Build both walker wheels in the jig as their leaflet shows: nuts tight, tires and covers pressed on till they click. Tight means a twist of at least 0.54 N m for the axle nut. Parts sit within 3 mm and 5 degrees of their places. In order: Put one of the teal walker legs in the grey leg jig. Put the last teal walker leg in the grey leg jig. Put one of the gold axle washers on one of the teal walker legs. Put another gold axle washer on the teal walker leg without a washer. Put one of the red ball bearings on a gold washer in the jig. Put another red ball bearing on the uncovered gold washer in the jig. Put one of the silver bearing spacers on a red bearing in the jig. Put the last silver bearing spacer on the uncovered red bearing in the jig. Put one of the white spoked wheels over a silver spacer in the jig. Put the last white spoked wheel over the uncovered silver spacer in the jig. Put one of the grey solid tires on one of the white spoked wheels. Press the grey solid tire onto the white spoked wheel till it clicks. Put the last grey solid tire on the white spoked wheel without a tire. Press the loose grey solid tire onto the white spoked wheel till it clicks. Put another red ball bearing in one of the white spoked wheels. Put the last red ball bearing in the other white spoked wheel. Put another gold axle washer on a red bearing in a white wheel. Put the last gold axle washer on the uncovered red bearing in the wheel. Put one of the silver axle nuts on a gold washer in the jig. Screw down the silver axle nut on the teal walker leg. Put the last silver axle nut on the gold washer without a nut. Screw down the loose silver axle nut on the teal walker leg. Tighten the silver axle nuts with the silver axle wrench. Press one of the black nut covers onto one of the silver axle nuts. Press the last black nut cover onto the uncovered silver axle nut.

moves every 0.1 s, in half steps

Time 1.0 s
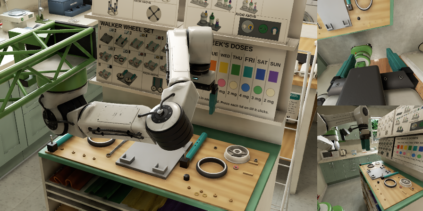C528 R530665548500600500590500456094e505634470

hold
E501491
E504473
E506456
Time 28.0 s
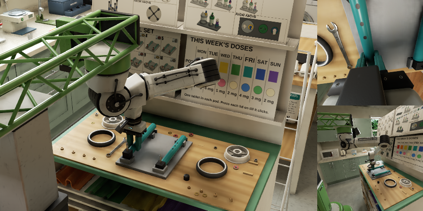C528 R475754623502600504590500456027e541654596

R499502496499500501500
R499504499497500503500
R500510500494500503500
R500514500
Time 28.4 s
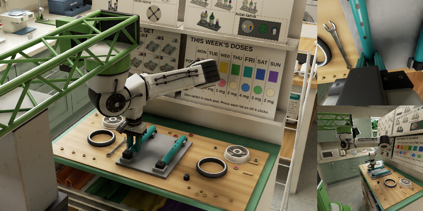C528 R475756623500600501590500456027e541655595

R500514500499500501500
R500508500
R501504501
hold
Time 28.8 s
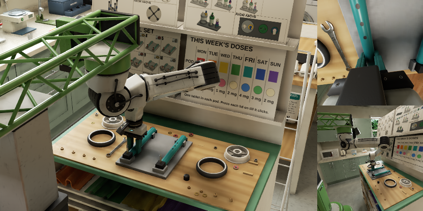C528 R475758623500600500590500456027e540657595

hold
hold
R500498500500500500515
hold
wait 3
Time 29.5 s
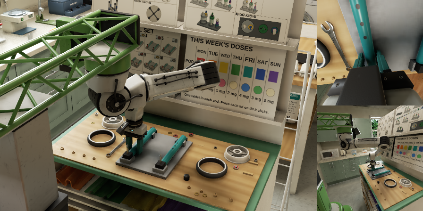C528 R475758623500600500590500456042e540656595

hold
hold
hold
R500472500
R503444506501500499488
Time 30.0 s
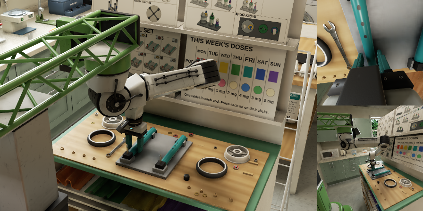C528 R475754624500600500590500456042e541655595

R522428532503500497500
R543434562504500499500e507448479
R562462590507500496500e507476482
R572496606510500496500e503504494
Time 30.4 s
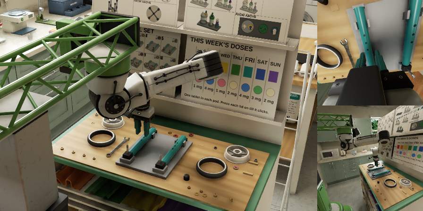C528 R485743638502600504590500456030e542645592

R579514613511500495500e497512508
R581520610511500495500e494518514
R587526605516500493500e497528508
R590532594520500489500
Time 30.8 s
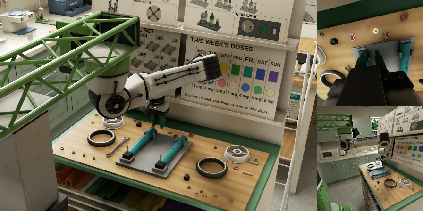C528 R500747658505599512590500456030e541649594

R579532568521498488500
R563530542520498489500
R538518519513500493500
hold
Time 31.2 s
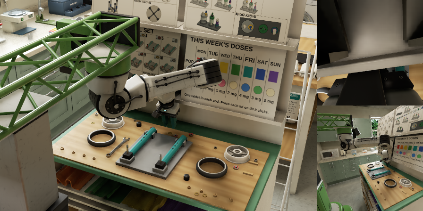C528 R513753669512596524590500456030e542653593

hold
hold
R503522506
R504542510
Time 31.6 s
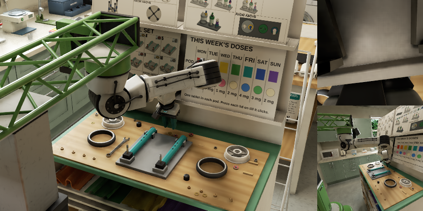C528 R514754669512596525590500456030e542654594

R504546510
R503536509501500501470
R503520506
hold
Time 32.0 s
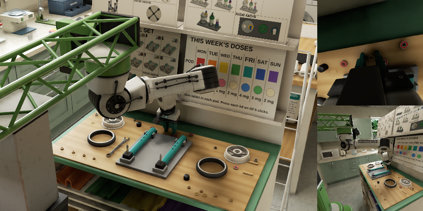C528 R514762671512596525590500456030e540660595

hold
hold
hold
hold
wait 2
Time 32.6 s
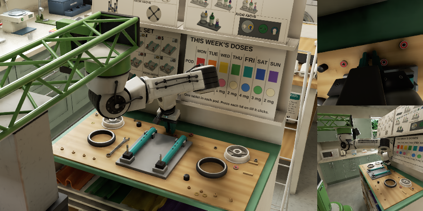C528 R515762671512596525590500456016e540660595

hold
R493478490
R482454473500502500500
R461444446500508500500
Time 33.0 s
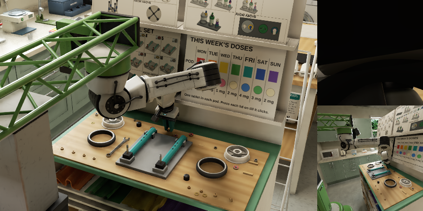C528 R513757669512596525590500456016e542656594

R439452420500514500500
R428458402499518499500e509464480
R424460398497518500500e506472486
R423464397499518501500e503480492
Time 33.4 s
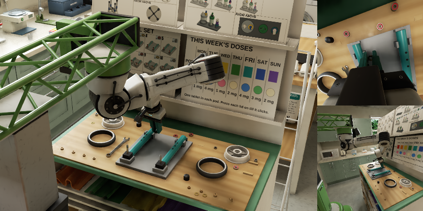C528 R497747647515596523583500445016e543648590

R423464397500518500500
R423464397500518500500
R423462400500518500500
R426464400499518499500
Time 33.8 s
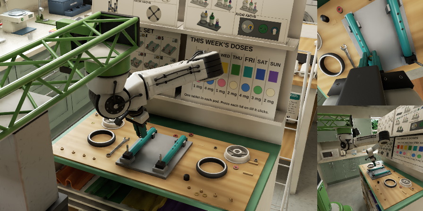C528 R481739625518596522575501434016e542646592

R430468407499516499500
R443474427500512500500e474530545
R463482450500508500500
R481492474
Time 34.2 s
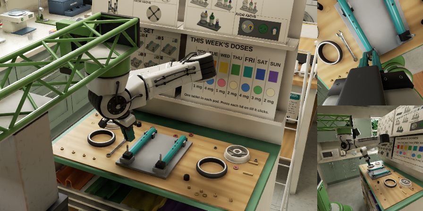C528 R471735612520596521570501429016e537651600

hold
hold
hold
R500508500
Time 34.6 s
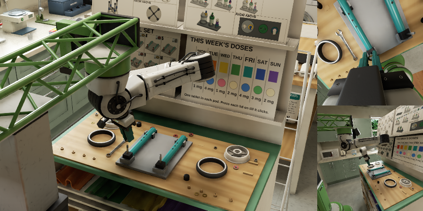C528 R470734611520596520570500429016e537651602

R500516500
R500520500
R500518500
R499514499
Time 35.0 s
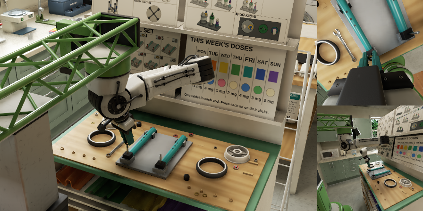C528 R470738611520596520570500429016e536654602

R499508501
R500506500
R500506500
hold
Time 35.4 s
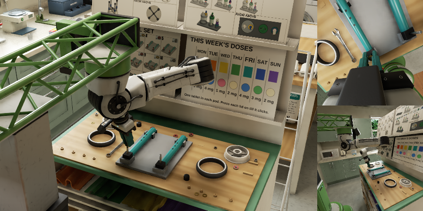C528 R470740611520596520570500429016e536655602

hold
hold
R500512500
R501524499
R499528499
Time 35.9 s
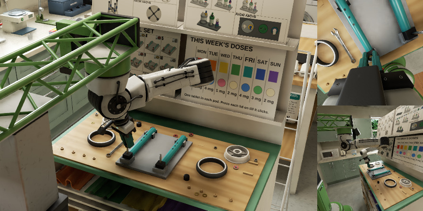C528 R470743611520596520570500429016e536658602

R499528499
R500528500
R500526500
R500516500
